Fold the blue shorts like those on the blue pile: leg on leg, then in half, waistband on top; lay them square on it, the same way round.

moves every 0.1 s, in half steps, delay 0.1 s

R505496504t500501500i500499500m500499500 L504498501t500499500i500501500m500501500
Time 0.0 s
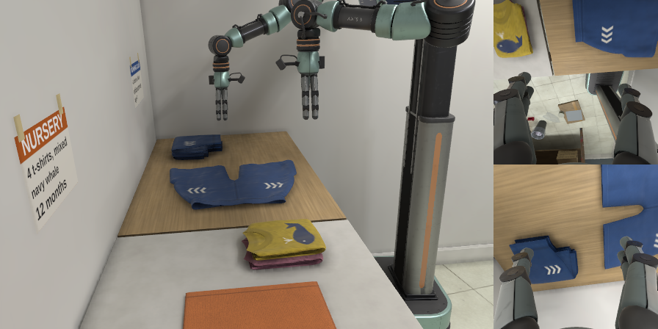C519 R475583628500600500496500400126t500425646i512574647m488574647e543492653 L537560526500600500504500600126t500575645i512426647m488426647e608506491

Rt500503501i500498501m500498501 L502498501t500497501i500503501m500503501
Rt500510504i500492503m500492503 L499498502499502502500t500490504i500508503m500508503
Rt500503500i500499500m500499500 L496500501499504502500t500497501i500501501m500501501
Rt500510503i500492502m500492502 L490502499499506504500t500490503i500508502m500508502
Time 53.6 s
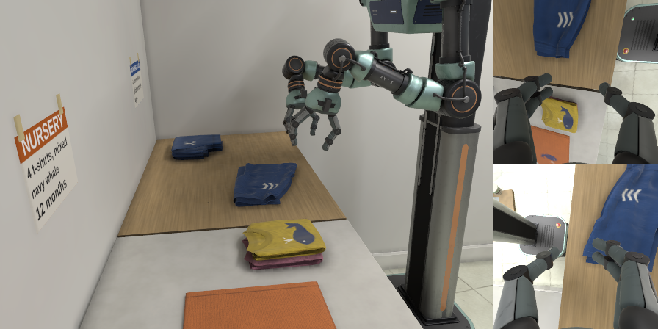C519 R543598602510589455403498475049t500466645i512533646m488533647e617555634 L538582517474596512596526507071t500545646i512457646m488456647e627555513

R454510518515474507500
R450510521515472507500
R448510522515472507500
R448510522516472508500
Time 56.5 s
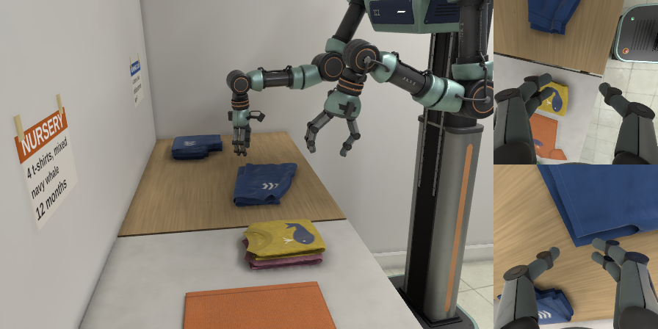C519 R492610596504599512472512405048t500467645i512532646m488532647e567545614 L549582499472596508594526521071t500545646i512457646m488456647e636555508

B498520573
B498520574
B498519568
B498517560
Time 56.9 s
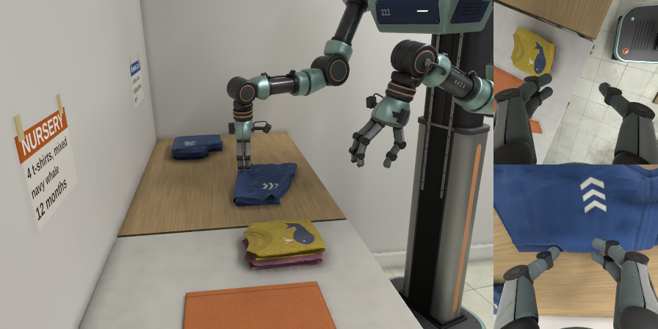C519 R495610557501599512493513401048t500467645i512532646m488532647e564545591 L571582474471596502587526541071t500545646i512457646m488456647e654554502

B498514553
B499510540
B499506524
B500503510
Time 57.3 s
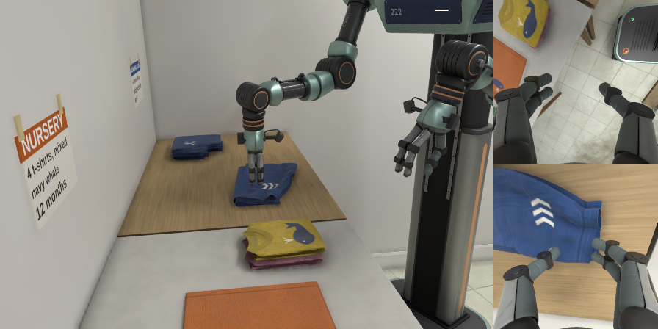C519 R501610532499599513507513401048t500467645i512532646m488532647e564545574 L588582461471596498581526553071t500545646i512457646m488456647e668554501

hold
hold
hold
hold
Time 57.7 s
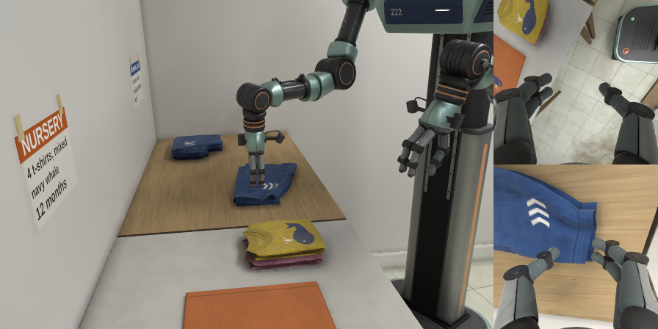C519 R501610531499599512508512401048t500467645i512532646m488532647e564545572 L588582461471596497580526554071t500545646i512457646m488456647e669554501

hold
hold
hold
hold
R501500502
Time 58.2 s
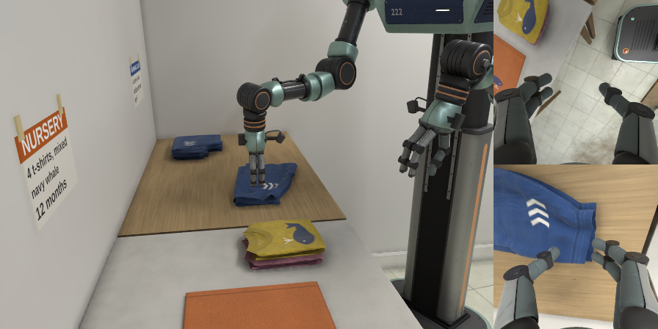C519 R501610531499599512508512401048t500467645i512532646m488532647e565545572 L589582461471596497580526554071t500545646i512457646m488456647e669554501

R502502499
R500508497
R500512497
R500514497
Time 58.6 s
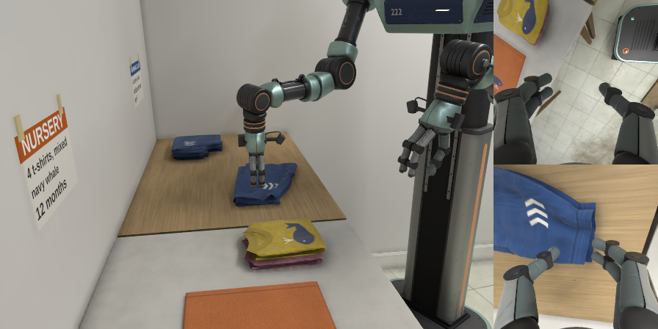C519 R501611531499599512508512401048t500467645i512532646m488532647e564545572 L588582461471596497580526554071t500545646i512457646m488456647e669554501

R500516497
R502520496
R502520496
R499520496498500501500
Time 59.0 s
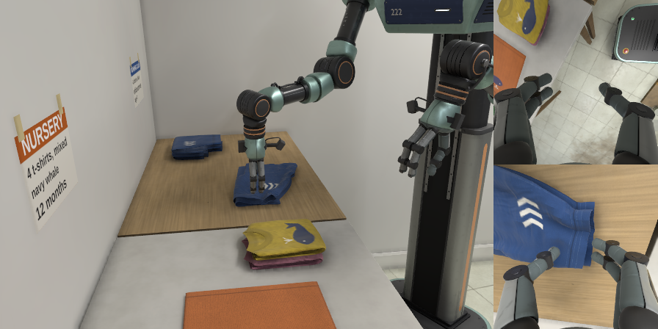C519 R501615530499599512508513401048t500467645i512532646m488532647e563544571 L588582461471596497580526554071t500545646i512457646m488456647e669554501

R500522497
R502522499
R502520499
R500518500
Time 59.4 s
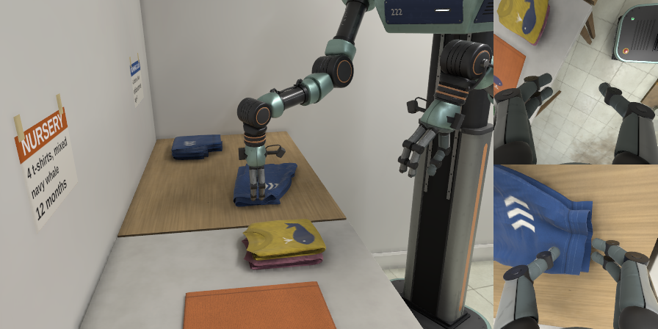C519 R501620529499599512508512401048t500467645i512532646m488532647e562543570 L588582461471596497580526554071t500545646i512457646m488456647e669554501

R501516502
R501512502
R501510502
R501508502
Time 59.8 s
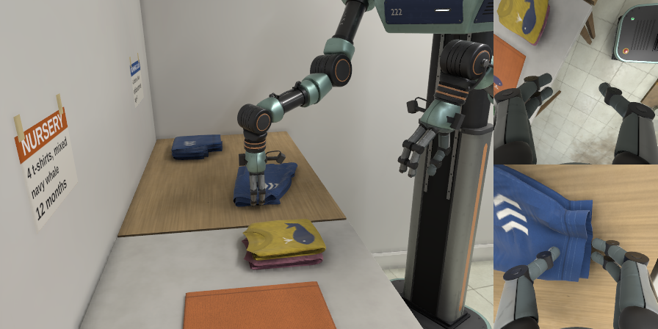C519 R501624529499599512508512401048t500467645i512532646m488532647e561542569 L588582461471596497580526554071t500545646i512457646m488456647e669554501

R501506502
hold
Rm500501500
Ri500501501
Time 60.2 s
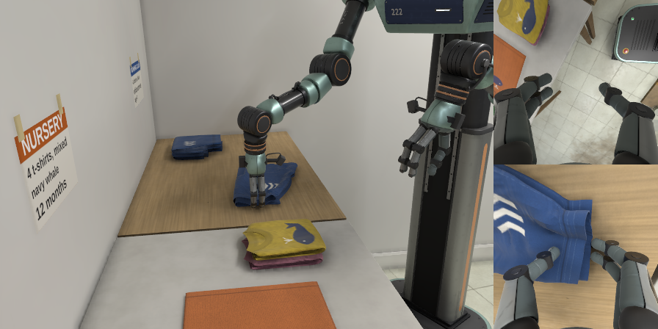C519 R500625528499599512508512401047t500467645i512531646m488531646e560541569 L589582461471596497580526554071t500545646i512457646m488456647e669554501

Rm500502501
hold
Ri500502501
hold
R502504503497500500500m500503501
R502504503494500499500i500501500m500501500
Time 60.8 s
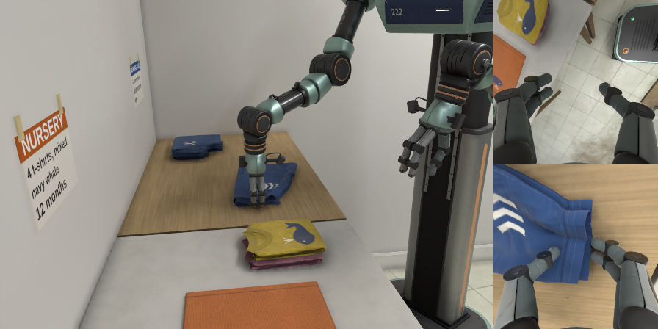C519 R500625528499599511508511401047t500467645i512531646m488531647e560542569 L589582461471596497580526554071t500545646i512457646m488456647e669554501

R502504506t500506499i500496499m500496499
R502504506t500512497i500491498m500491498
R503502508t500521494i500484496m500484496
R503502508503500500500t500526490i500479494m500479494
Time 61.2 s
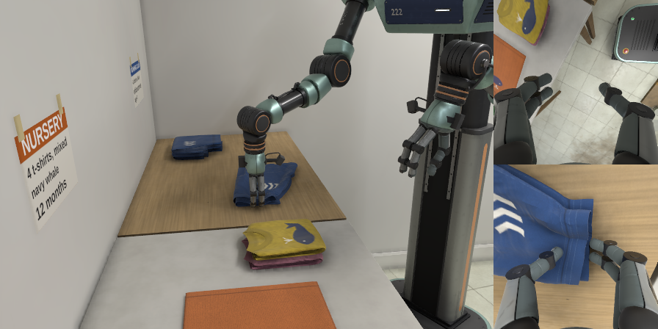C519 R500626529499600509508509401035t500474644i512526645m488526645e560542571 L588582461471596497580526554071t500545646i512457646m488456647e669555501

R502498506503500500500t500520493i500483496m500483496
R501496504t500508499i500491499m500491499
R502498506503500500500t500498504i500498502m500498502
R502498506t500497504i500500502m500500502
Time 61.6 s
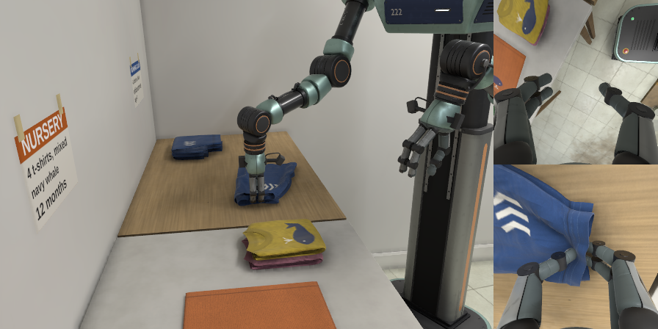C519 R500626530499599510508510401001t500493639i512511642m488511642e561543571 L588582461471596497580526554071t500545646i512457646m488456647e669555501

R502498506503500500500t500494504i500502502m500503502
R500500507503500500500t500491503i500506502m500506502
R502500506503500500500t500489504i500508503m500508503
R502500506503500500500t500493503i500506502m500506502
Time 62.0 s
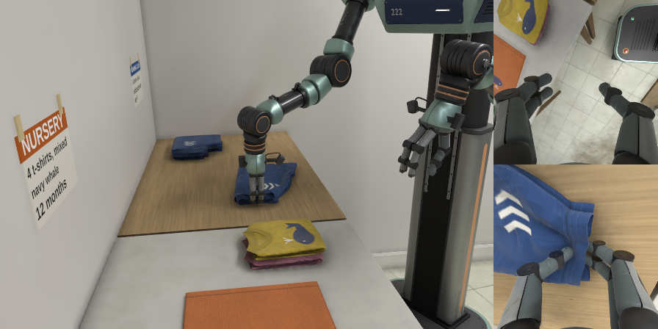C519 R500625531499599512508512401010t500486643i512513644m488513644e561543571 L589582461471596497580526554071t500545646i512457646m488456647e669554501

R502502506504500499500t500495502i500505502m500505502
R502502506504500499500t500500501i500502502m500502502
R502504506504500499500t500506498i500498500m500497500
R502504506506500501500t500515494i500491497m500490497
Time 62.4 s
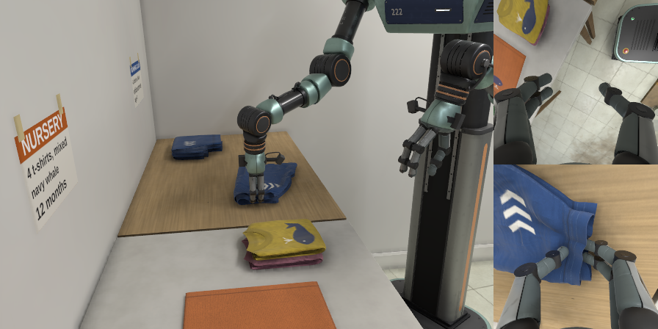C519 R500625532499599515508515401018t500481645i512516646m488516646e560542570 L589582461471596497580526554071t500545646i512457646m488456647e669554501

R501504509507500500500t500523489i500483493m500483493
R501502509507500500500t500521489i500483493m500483493
Rt500513494i500488496m500489496
Rt500510496i500492498m500491497
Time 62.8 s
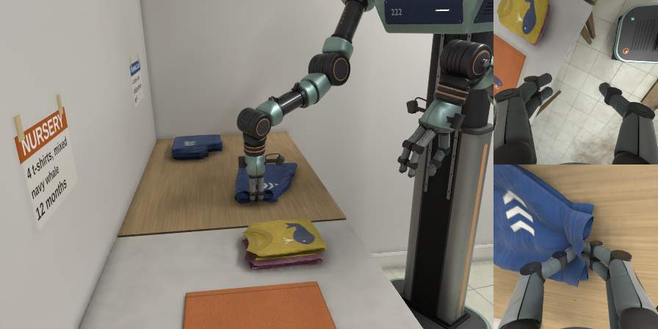C519 R500626533499598519508519402000t500493641i512508643m488508643e559541569 L588582461471596497580526554071t500545646i512457646m488456647e669555501

Rt500507498i500494499m500493498
Rt500510496i500492497m500491497
Ri500492497
Rt500516492i500487494m500486494
hold
Rt500518490i500484493m500484493
Rt500519489i500483493m500483492
hold
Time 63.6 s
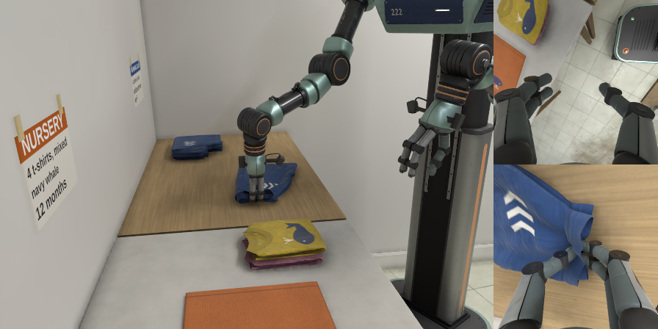C519 R500625533499598519508520402000t500493642i512507644m488508645e559541569 L589582461471596497580526554071t500545646i512457646m488456647e669554501

Rt500520488i500483492
Rm500483492
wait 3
R502498503
R501496504
R501490504
R501486504
R502482506498500501500
